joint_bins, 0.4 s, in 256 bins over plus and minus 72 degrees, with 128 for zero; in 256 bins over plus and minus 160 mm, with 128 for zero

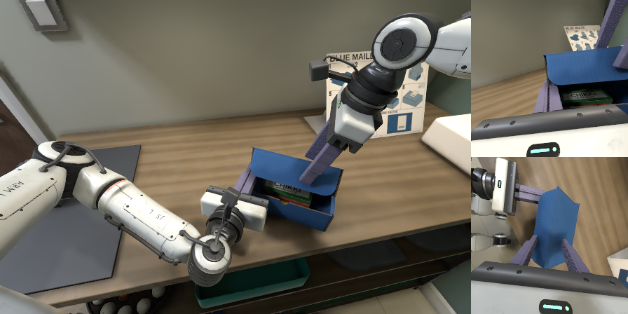R joints 110 19 -104 83 114 -72 -30, 512 -11 153, 6 24 -97, 100 -2 5, 65. L joints 66 35 -109 126 -26 -96 106, 520 116 92, 99 0 -14, 1 -100 4, 2. Torso joints 357. Base. Head 20 42. Camera 148 29 473, 70 26 -67, 34 -94 0

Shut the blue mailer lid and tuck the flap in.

129 129 128 129 128 128 129 129 128 128 128 128 128 128 128 45 128 128 128 128 128 128
